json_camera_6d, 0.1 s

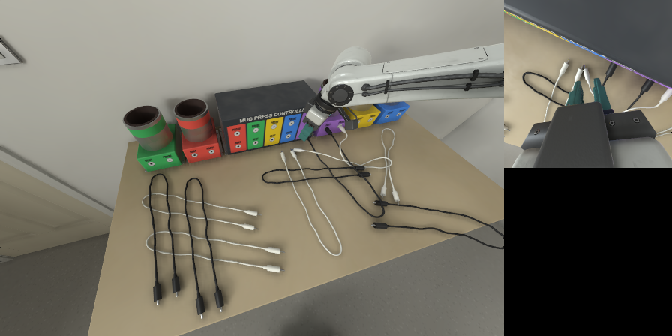R 184 -116 573, -16 46 88, 65 -62 44, 23. Base. Head -14 54. Camera 496, 0 -58 -81
{"arm": {"position": [0.184, -0.116, 0.573], "rotation": [-0.740, -0.642, 0.202, 0.655, -0.617, 0.437], "gripper": 0.023}, "base": [0.000, 0.000, 0.000], "head": [-0.252, 0.949]}

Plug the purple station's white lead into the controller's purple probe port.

{"arm": {"position": [0.180, -0.107, 0.585], "rotation": [-0.808, -0.561, 0.180, 0.571, -0.668, 0.478], "gripper": 0.023}, "base": [0.000, 0.000, 0.000], "head": [-0.254, 0.950]}
